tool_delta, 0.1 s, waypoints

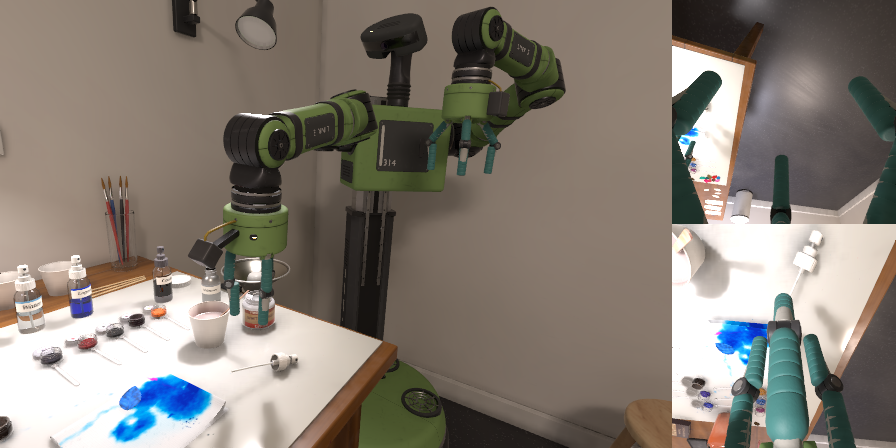R -104 236 471, -4 100 6, 99 3 14, 40. L 222 49 647, 0 100 0, 97 0 24, 102. Camera 353, 1 23 97, 100 -5 0

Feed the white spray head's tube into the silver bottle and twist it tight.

R495504504500499494500 L500500500
